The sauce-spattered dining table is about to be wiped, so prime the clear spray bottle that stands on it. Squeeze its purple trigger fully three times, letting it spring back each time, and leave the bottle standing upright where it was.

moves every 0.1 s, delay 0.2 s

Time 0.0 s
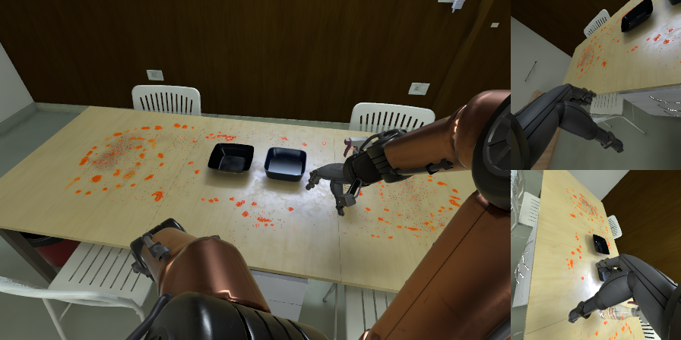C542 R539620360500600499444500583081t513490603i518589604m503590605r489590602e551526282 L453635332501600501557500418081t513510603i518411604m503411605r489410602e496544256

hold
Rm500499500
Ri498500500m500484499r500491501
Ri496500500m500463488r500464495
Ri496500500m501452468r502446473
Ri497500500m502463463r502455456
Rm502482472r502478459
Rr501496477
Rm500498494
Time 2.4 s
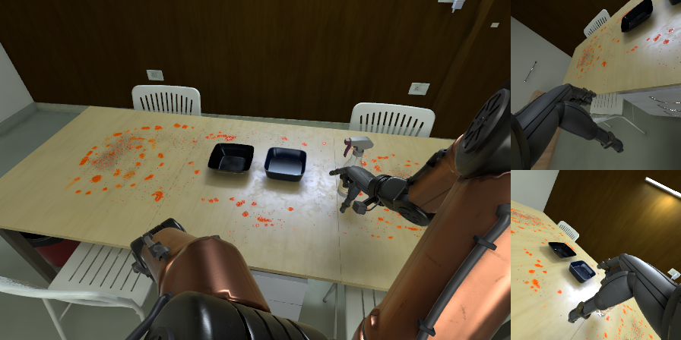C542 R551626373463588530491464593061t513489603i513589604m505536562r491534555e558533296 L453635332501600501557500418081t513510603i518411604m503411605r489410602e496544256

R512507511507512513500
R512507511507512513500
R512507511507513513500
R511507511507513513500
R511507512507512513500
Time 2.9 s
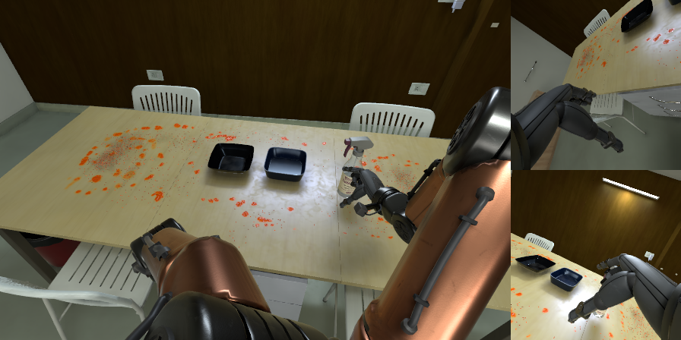C542 R558630380453572550522454586061t513489603i513589604m505536562r491534555e563541305 L453635332501600501557500418081t513510603i518411604m503411605r489410602e496544256

R511507512507512513500
R511507511507512513500
R511507511507513513500
R511507512507513513500
R512507512507512513500
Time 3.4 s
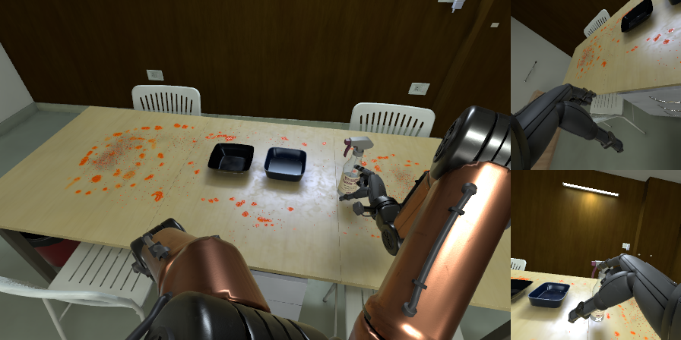C542 R564633387452553569551453572061t513489603i513589604m505536562r491534555e567551314 L453635332501600501557500418081t513510603i518411604m503411605r489410602e496544256

R511507511507512512500
R511507511507513513500
R510507512507512513500
R510507512507512513500
R511507512506513513500
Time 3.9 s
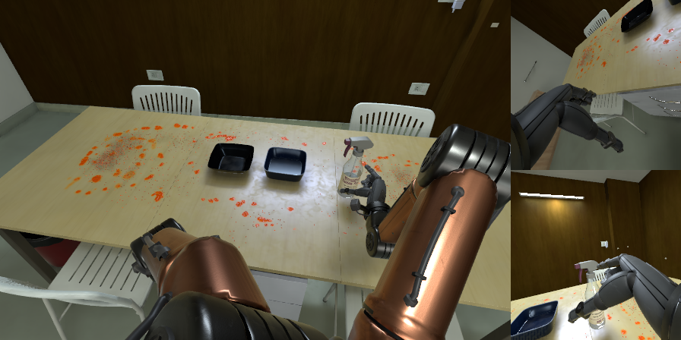C542 R571636393460533586576460551061t513489603i513589604m505536562r491534555e570561320 L453635332501600501557500418081t513510603i518411604m503411605r489410602e496544256

R511508512506513513500
R510507512507512513500
R510507512507512513500
R510506511506512512500
R509505510506511511500
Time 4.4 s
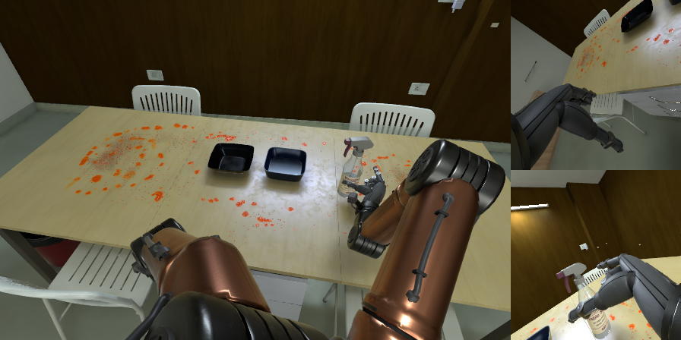C542 R577640400475513596593476527061t513489603i513589604m505536562r491534555e571572325 L453635332501600501557500418081t513510603i518411604m503411605r489410602e496544256

R507504508505509509500
R505503506503506506500
R502501504502504504500
hold
hold
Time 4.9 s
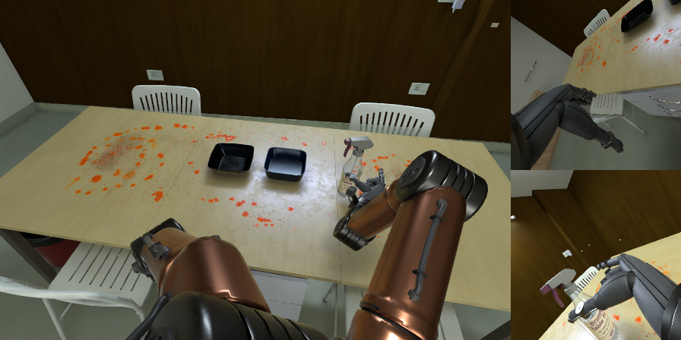C542 R582642406491501600599492509061t513489603i513589604m505536562r491534555e571579328 L453635332501600501557500418081t513510603i518411604m503411605r489410602e496544256

hold
hold
R501502507t500501500i500499500
R502505516t500510503i500491503m500500499r500500499
R501506525t500502501i500498501m500501500r501500500
R501505531r500500501
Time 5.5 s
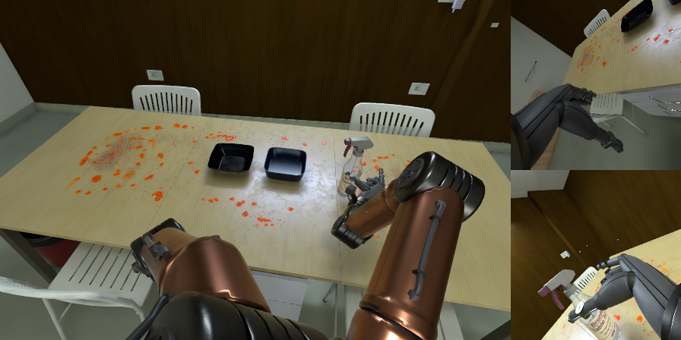C542 R582643407493500600600493507060t513490603i513588604m505536562r491534555e571580329 L453635332501600501557500418081t513510603i518411604m503411605r489410602e496544256

R500503534m500500501r500500501
R499502534
R498501530500501500500
R498500527
R499499521
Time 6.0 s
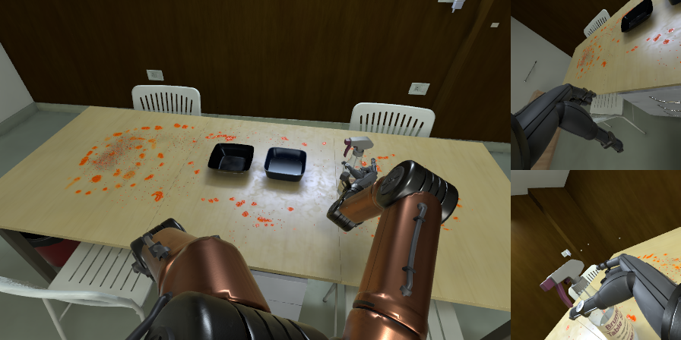C542 R582645423493500600600493507057t513492604i513586605m505537563r492534556e567588333 L453635332501600501557500418081t513510603i518411604m503411605r489410602e496544256

R499499514
hold
R500499501
hold
hold
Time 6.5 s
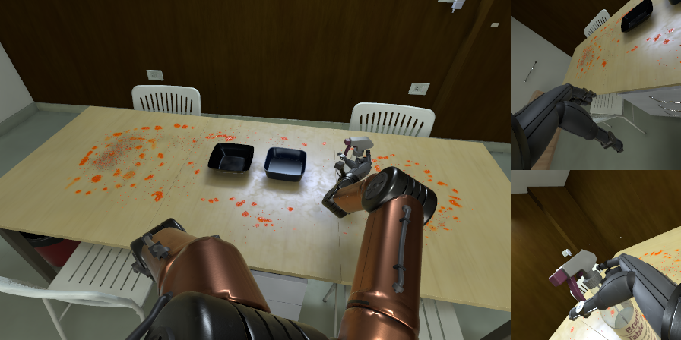C542 R581646433494500600600493506057t513492604i513586605m505537563r492534556e564594336 L453635332501600501557500418081t513510603i518411604m503411605r489410602e496544256

R500499501500501500500t500514500i500488500
R499499501
R499500501500501499500t500512500i500489500
R501500500t500507500i499500500
R503500500500500498500t500508501i500490501m500500499r500500499
R504500500t500519499i501479499m500500497r500500497
